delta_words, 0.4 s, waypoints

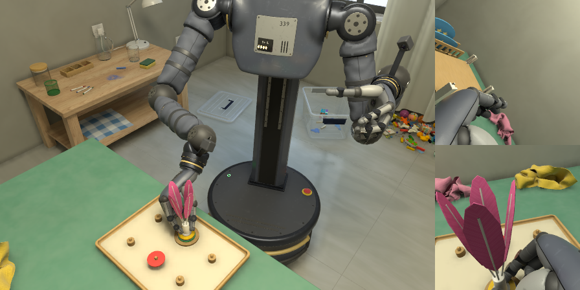R -82 651 535, 27 73 -63, -92 0 -39, 3, tips 21 33 124, 16 57 125, 7 45 63, -10 43 56, -22 42 51. L 254 359 594, -96 -5 -27, -27 -6 96, 96, tips 15 12 123, 21 -106 124, 4 -106 125, -13 -107 122, -28 -104 102. Camera 1446, 0 61 80, 100 1 0

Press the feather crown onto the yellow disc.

R up 4 near 1 tipaway 1 close 3t498528489i505475487m500500500r500499500l501499501 L left 1 near 2 tipaway 0
